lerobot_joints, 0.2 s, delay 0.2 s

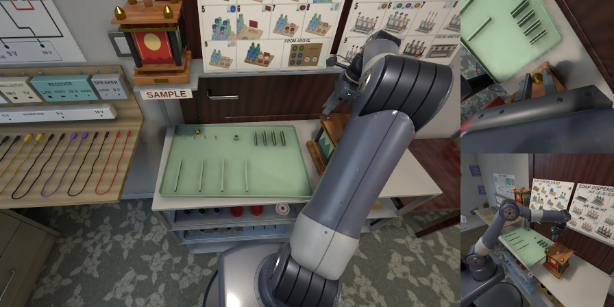R joints 30 44 52 15 87 -100, 567 -230 233, 10 24 -97, 93 -37 0, 24. Torso joints 492. Base. Camera 17 148 691, 62 -3 -78, -6 -100 0
{"j1.pos": 30.3, "j2.pos": 43.6, "j3.pos": 51.9, "j4.pos": 14.7, "j5.pos": 86.8, "j6.pos": -99.5, "grip.pos": 22, "t1.pos": 491.8, "forward.pos": 0.0, "left.pos": 0.0, "turn_left.pos": 0.0}

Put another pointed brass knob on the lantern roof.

{"j1.pos": 30.6, "j2.pos": 45.1, "j3.pos": 49.5, "j4.pos": 14.4, "j5.pos": 88.9, "j6.pos": -104.4, "grip.pos": 0, "t1.pos": 491.8, "forward.pos": -0.1, "left.pos": -0.1, "turn_left.pos": 0.0}
